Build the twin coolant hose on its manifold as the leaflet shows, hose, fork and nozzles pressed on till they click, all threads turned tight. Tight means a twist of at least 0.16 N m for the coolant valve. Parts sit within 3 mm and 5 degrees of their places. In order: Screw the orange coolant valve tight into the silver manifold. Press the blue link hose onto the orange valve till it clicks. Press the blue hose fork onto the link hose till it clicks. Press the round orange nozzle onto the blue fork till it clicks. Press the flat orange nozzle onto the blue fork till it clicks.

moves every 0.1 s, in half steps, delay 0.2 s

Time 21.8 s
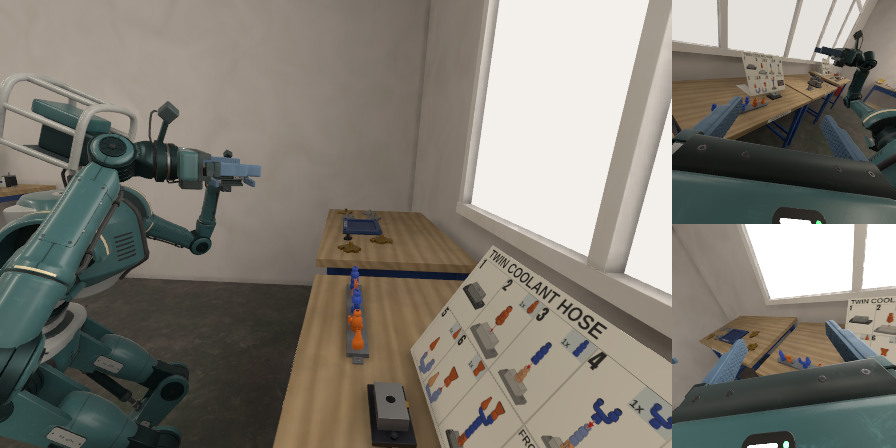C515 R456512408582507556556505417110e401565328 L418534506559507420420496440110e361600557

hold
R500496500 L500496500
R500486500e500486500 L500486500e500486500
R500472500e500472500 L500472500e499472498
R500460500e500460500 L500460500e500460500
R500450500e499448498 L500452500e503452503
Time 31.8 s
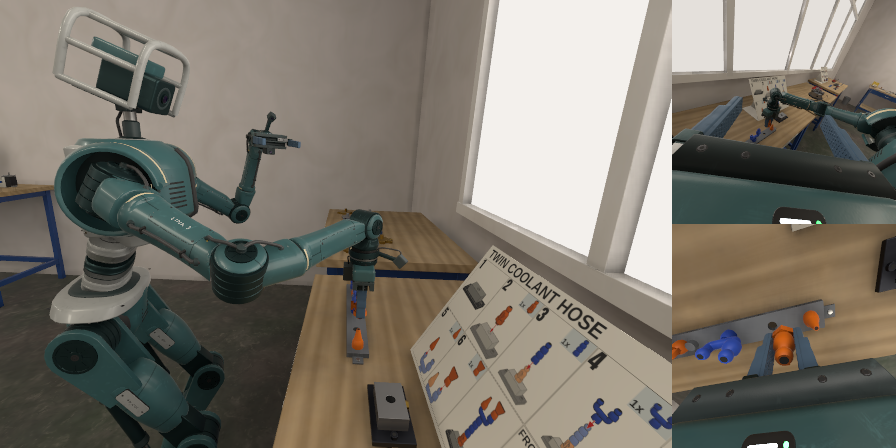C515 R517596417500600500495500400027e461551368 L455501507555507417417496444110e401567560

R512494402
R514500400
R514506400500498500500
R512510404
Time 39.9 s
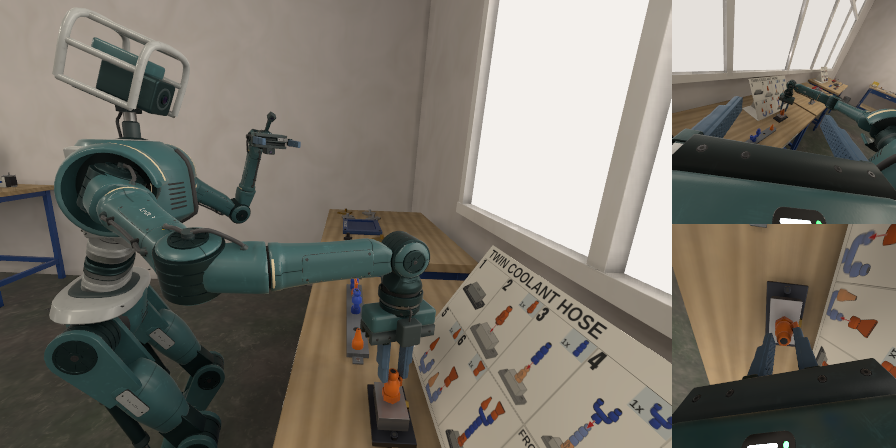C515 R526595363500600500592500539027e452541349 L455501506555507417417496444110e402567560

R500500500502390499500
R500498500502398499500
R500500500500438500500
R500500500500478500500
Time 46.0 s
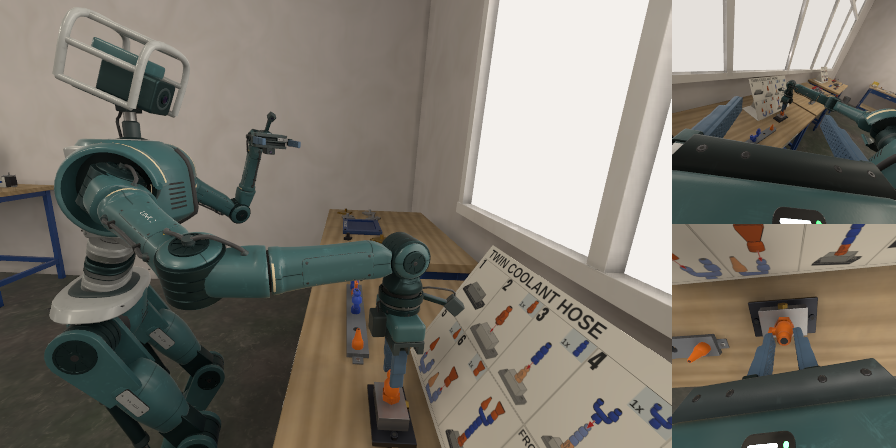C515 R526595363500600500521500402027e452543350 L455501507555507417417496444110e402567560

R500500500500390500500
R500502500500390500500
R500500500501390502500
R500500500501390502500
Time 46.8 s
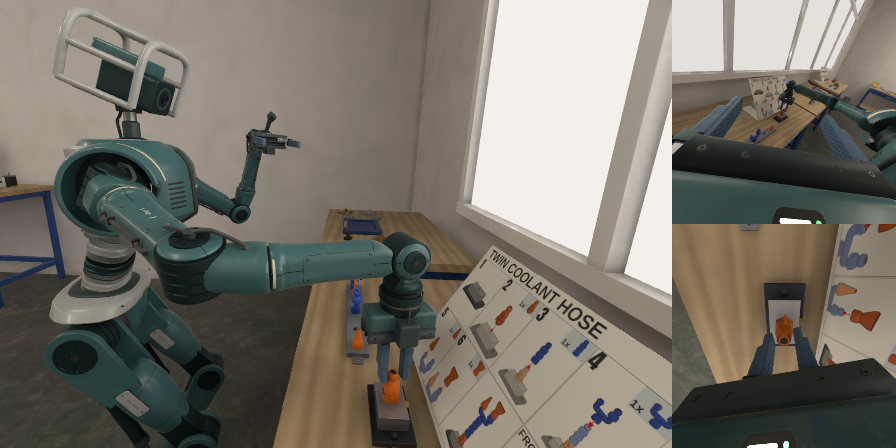C515 R526595363500600500598500520027e452541349 L455501506555507417417496444110e402567560

R500500500500390500500
R500500500500398500500
R500500500500438500500
R500500500500478500500
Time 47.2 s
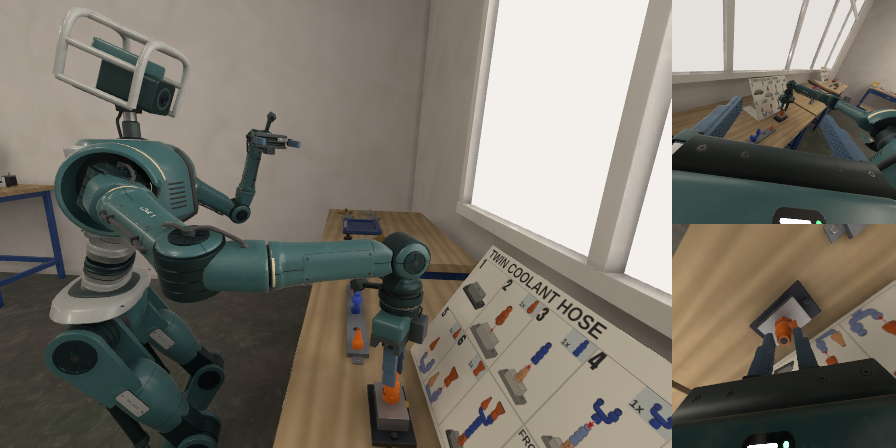C515 R526595363500600500542500591027e452540349 L455501506555507417417496444110e402567560

hold
R500500500500500500473
hold
hold
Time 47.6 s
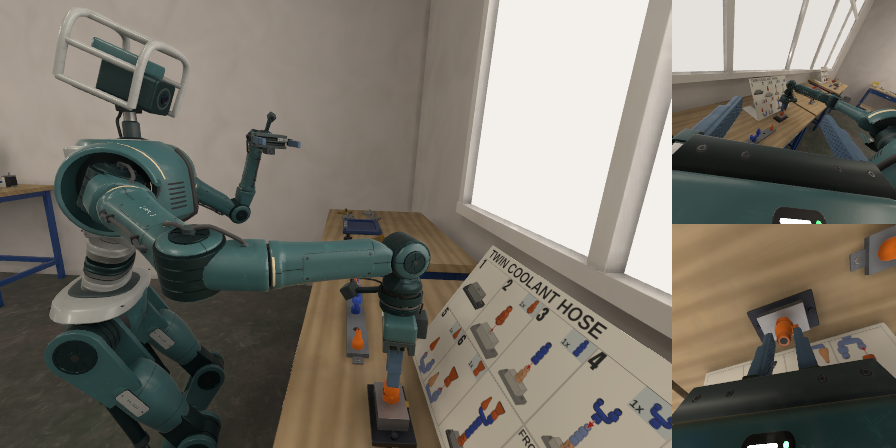C515 R526595363500600500515500599027e452540349 L455501506555507417417496444110e402567560

hold
R500500500500508500500
R500500500500546500500
R500500500500588500500
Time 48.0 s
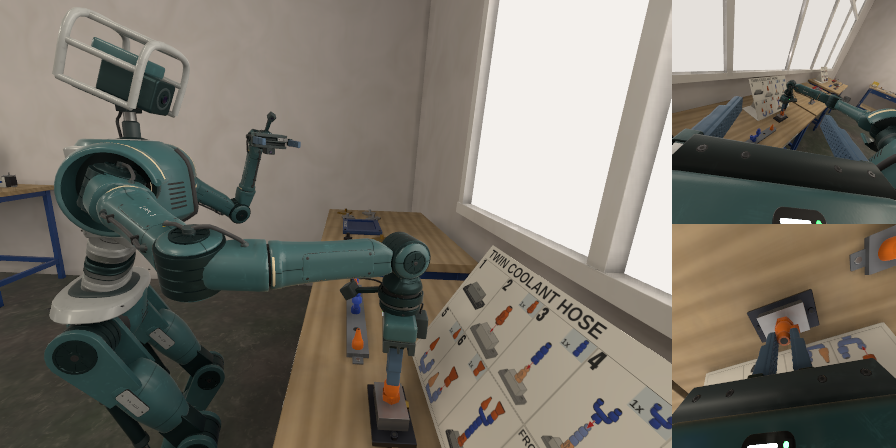C515 R526595363500600500515500599018e452540349 L455501506555507417417496444110e402567560

R500500500500606500500
R500500500500608500500
R500500500500610500500
R500500500498610501500
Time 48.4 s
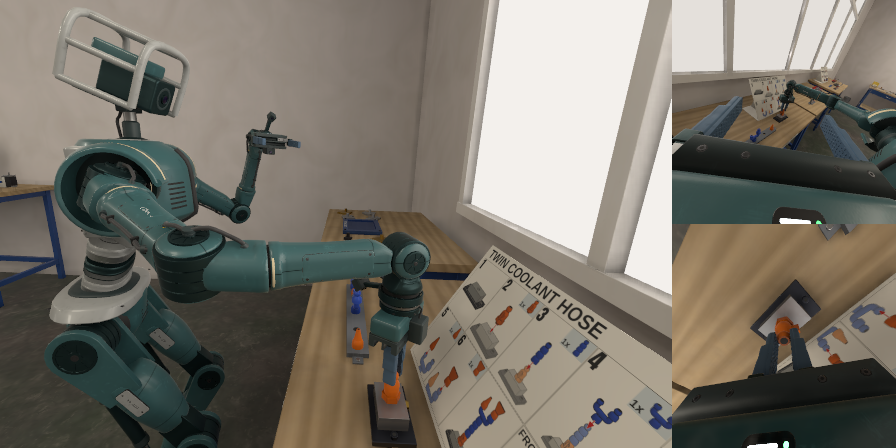C515 R526595363500600500564500576018e452540349 L455501506555507417417496444110e402567560

R500500500498610501500
R500500500500610500500
R500500500500610500500
R500500500498610501500
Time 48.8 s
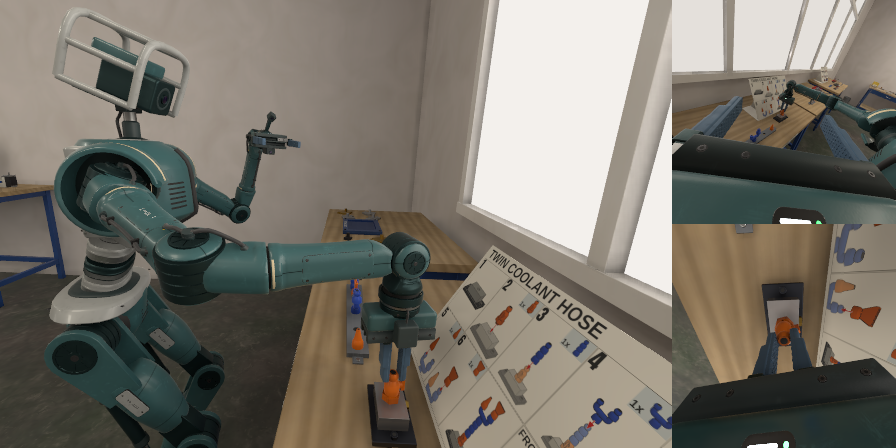C515 R526595363500600500599500515018e452541349 L455501506555507417417496444110e402567560

R500500500498610501500
R500500500500610500500
R500500500500610500500
R500500500500610500500
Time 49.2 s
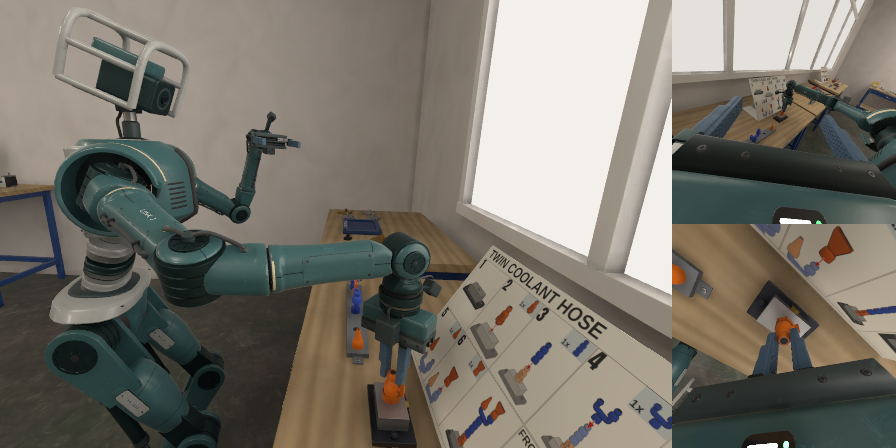C515 R526595363500600500570500429018e452542349 L455501506555507417417496444110e402567560

R500500500500610500500
R500500500500608500500
R500500500500610500500
R500500500498610501500
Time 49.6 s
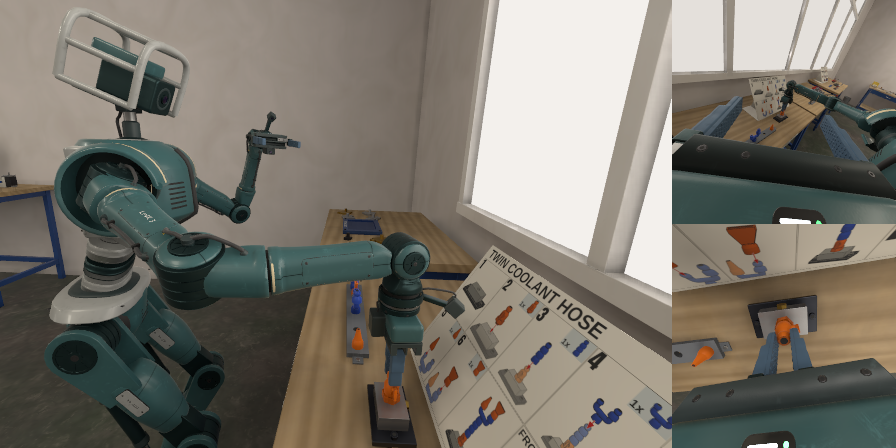C515 R526595363500600500505500400018e452543350 L455501506555507417417496444110e402567560

R500500500498608501500
R500500500500610500500e498512504
R500500500500610500500
R500500500498610501500
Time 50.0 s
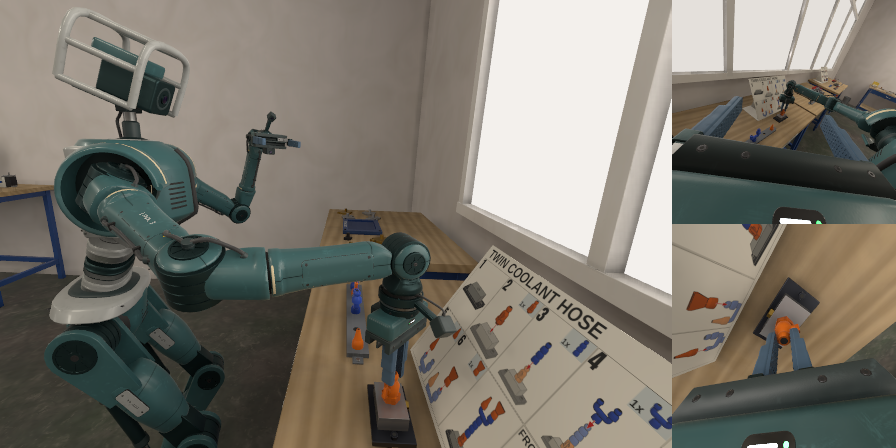C515 R526595363500600500423500436018e452544350 L455501506555507417417496444110e402567560

R500500500498612501500
R500500500500610500500
R500500500500610500500
R500500500501602502500
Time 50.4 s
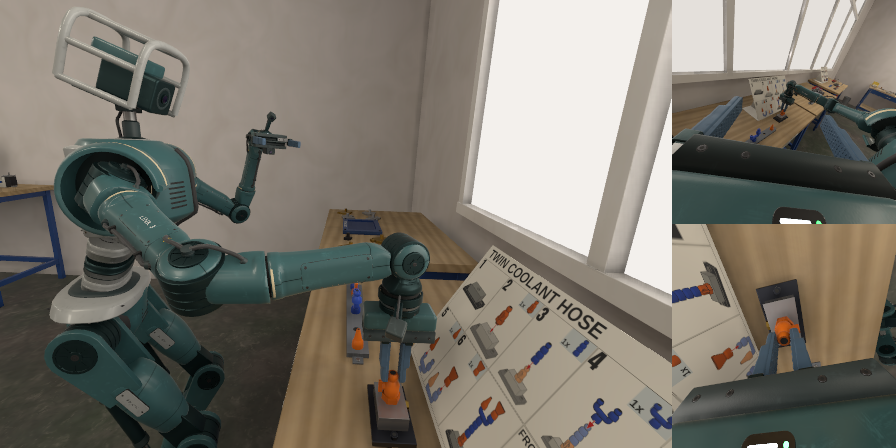C515 R526595363500600500400500503018e452546351 L455501506555507417417496444110e401567560

R500500500501564502500
hold
R500500500500504500500
hold
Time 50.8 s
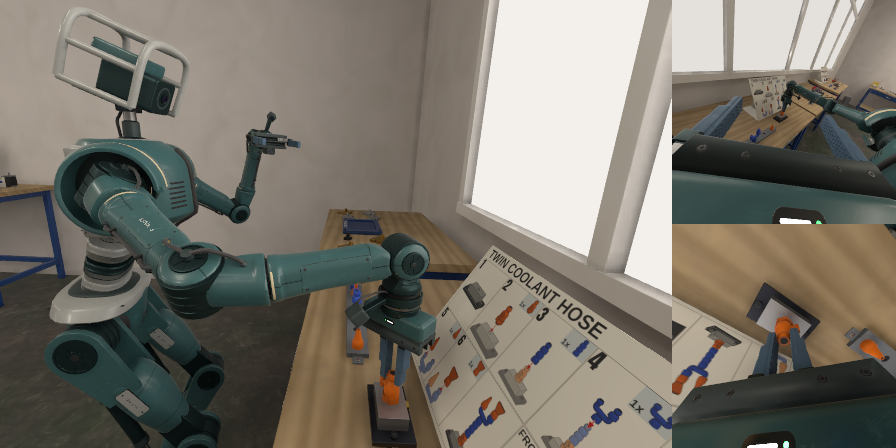C515 R526596363500600500432500573018e452548351 L455501506555507417417496444110e401567560

hold
R500500500500500500510
R500500500500500500509
hold
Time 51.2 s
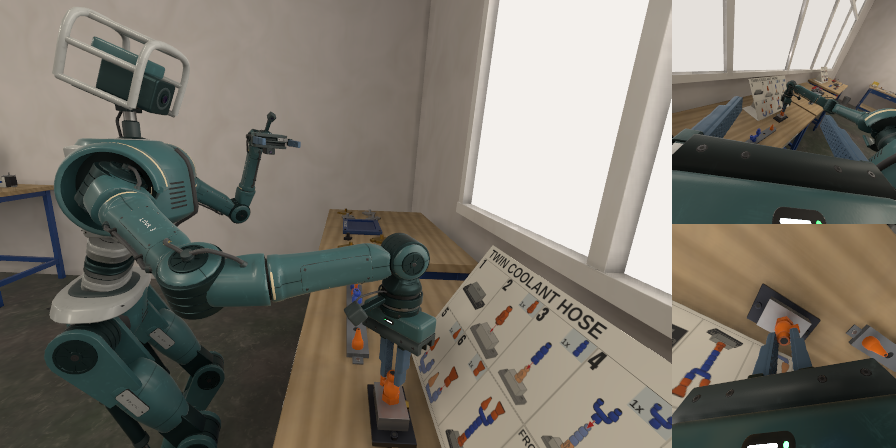C515 R526596363500600500433500574019e452548351 L455501506555507417417496444110e401567560

hold
R500500500500492500500
R500500500500454500500
R500500500500414500500
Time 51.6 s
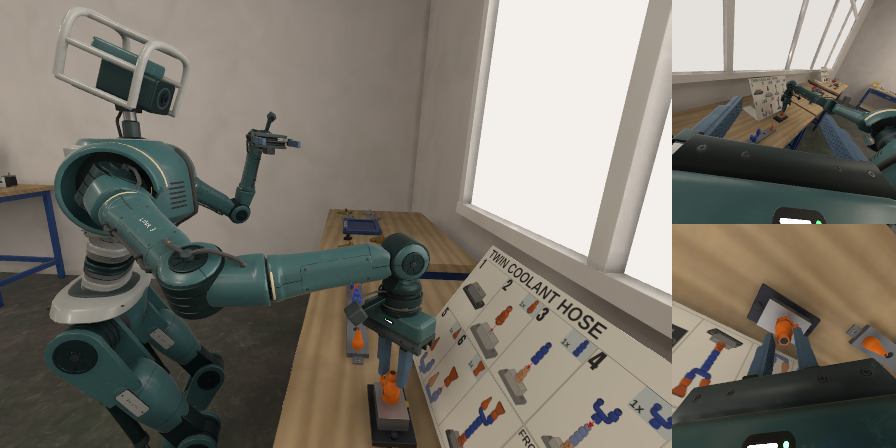C515 R526596363500600500432500574027e452548351 L455501506555507417417496444110e401567560

R500498500500394500500
R500498500500392500500
R500500500500392500500
R500502500500392500500
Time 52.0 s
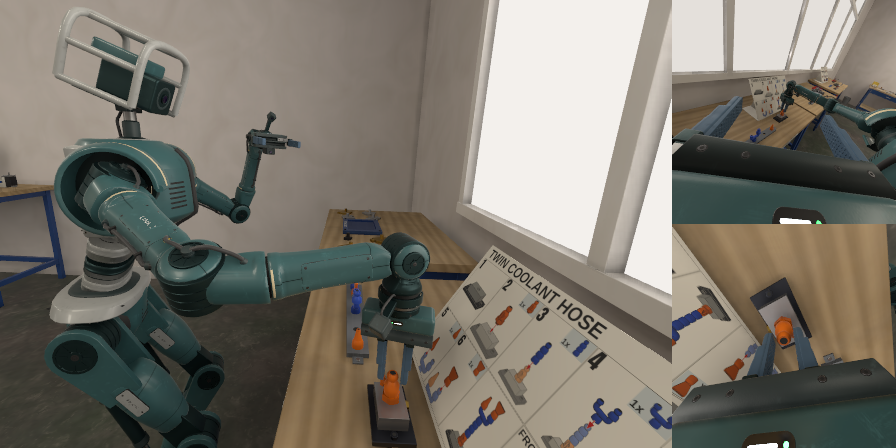C515 R526595363500600500402500519027e452546351 L455501506555507417417496444110e401567560

R500500500502392499500
R500498500502392499500
R500500500500390500500
R500500500500392500500
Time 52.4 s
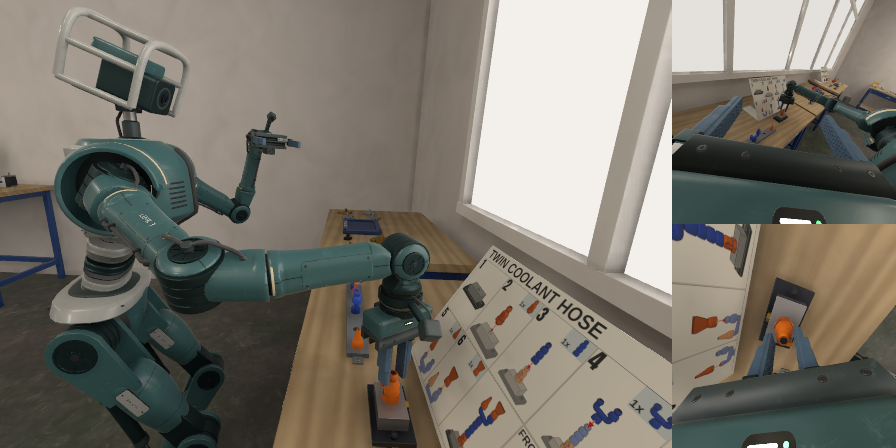C515 R526595363500600500419500441027e452545350 L455501506555507417417496444110e401567560

R500500500500392500500
R502500499500392500500
R500500500500392500500
R500500500502392499500
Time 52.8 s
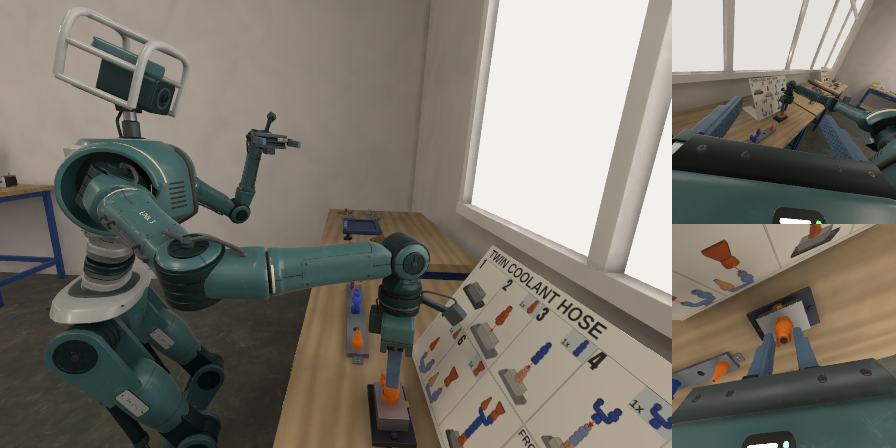C515 R526595363500600500489500401027e452544350 L455501506555507417417496444110e401567560

R500500500502390499500
R500500500500392500500
R501500502500392500500
R500500500500392500500
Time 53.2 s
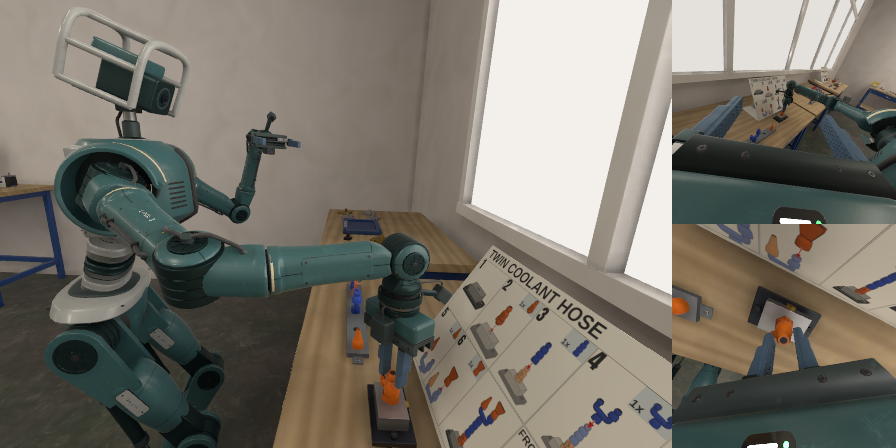C515 R526596363500600500565500424027e452542349 L455501506555507417417496444110e401567560

R500500500500390500500
R500500500501390502500
R500500500501392502500
R500500500502398499500
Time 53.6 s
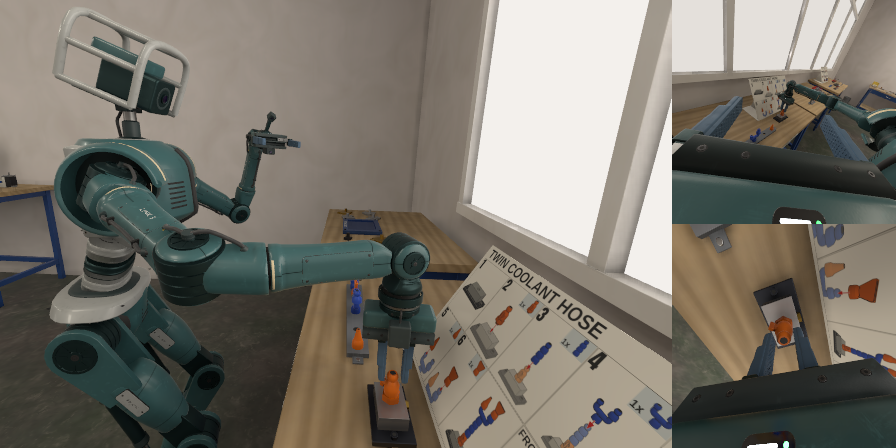C515 R526595363500600500600500496027e452541349 L455501506555507417417496444110e401567560

R500500500502436499500
R500500500500478500500
hold
R500500500500500500473
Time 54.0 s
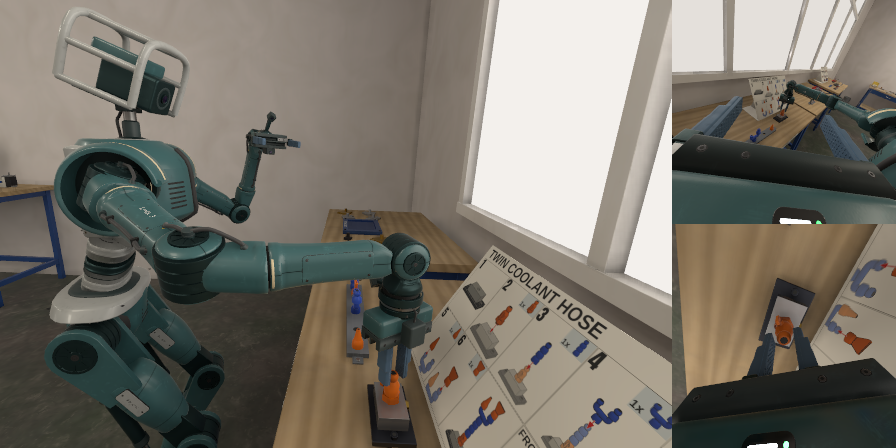C515 R526595363500600500585500553027e452541349 L455501506555507417417496444110e401567560

hold
hold
hold
R500500500500508500500
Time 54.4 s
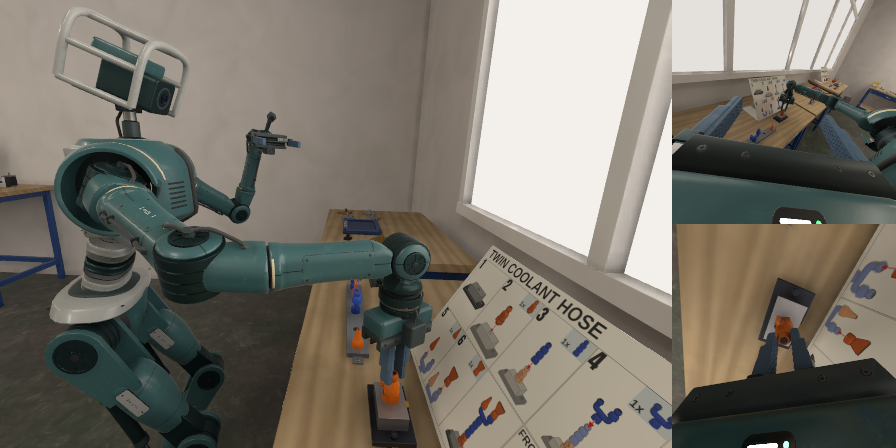C515 R526595363500600500585500553019e452541349 L455501506555507417417496444110e401567560

R500500500500546500500
R500500500498586501500
R500500500498604501500
R500500500498610501500
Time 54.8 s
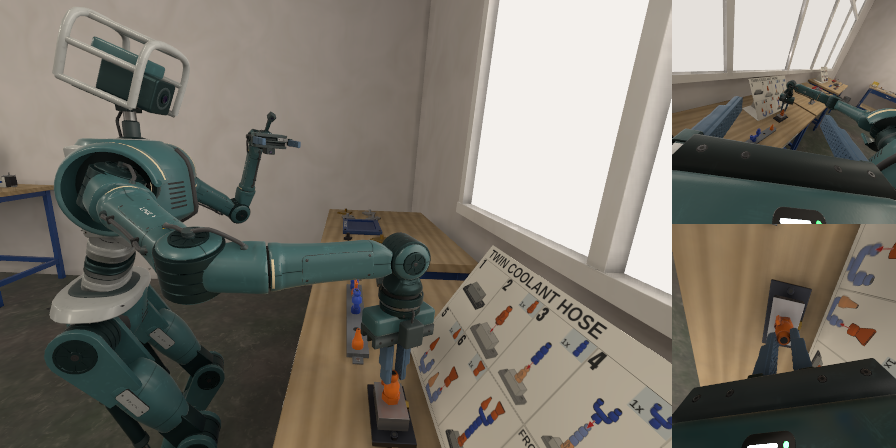C515 R526595363500600500592500539018e452541349 L455501506555507417417496444110e401567560

R500500500500610500500
R500500500500610500500
R500500500498610501500
R500500500498610501500
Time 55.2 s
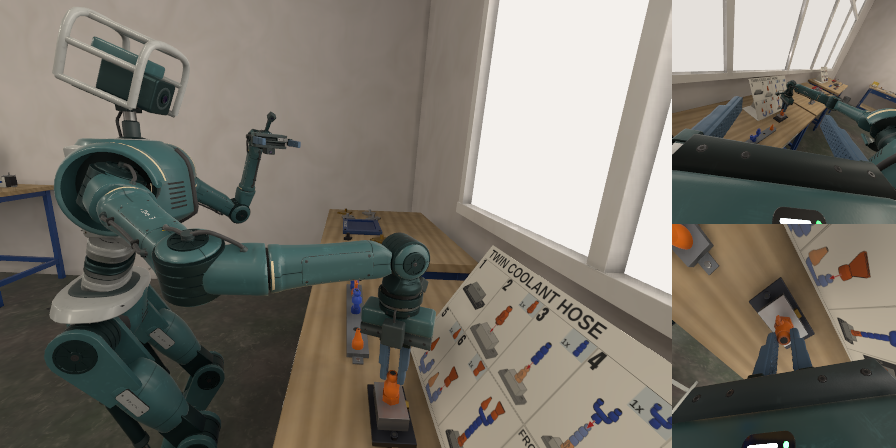C515 R526595363500600500588500452018e452542349 L455501506555507417417496444110e401567560

R500500500500608500500
R500500500500610500500
R500500500500608500500
R500500500500610500500
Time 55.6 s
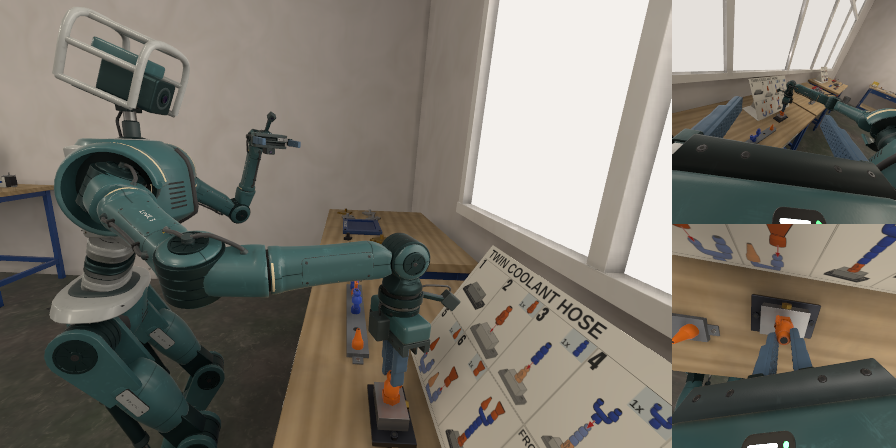C515 R526596363500600500525500403018e452543349 L455501506555507417417496444110e401567560

R500500500500610500500
R500500500498608501500
R500500500498608501500
R500500500498608501500e500512506
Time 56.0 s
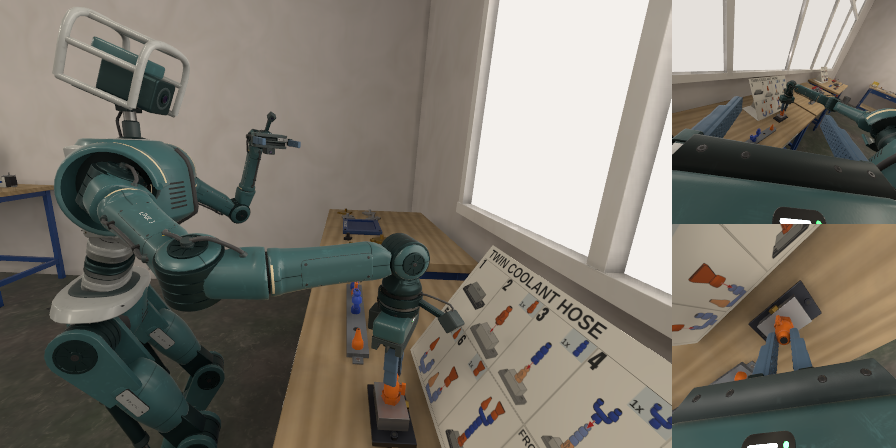C515 R526596363500600500445500416018e452544350 L455501506555507417417496444110e401567560

R500500500498608501500
R500500500498610501500
R500500500498608501500
R500500500498610501500
